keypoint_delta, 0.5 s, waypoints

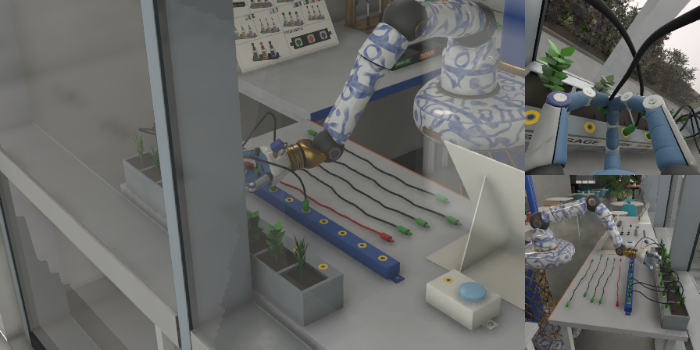R -125 871 1622, -92 11 -37, -38 -10 92, 3, tips 0 -15 133, 1 2 132, -10 6 132. Base. Camera 1013, -2 47 88, 100 5 0

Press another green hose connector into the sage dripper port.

R499482500506544511510549503t500505498i494496495m506496496 B500500500
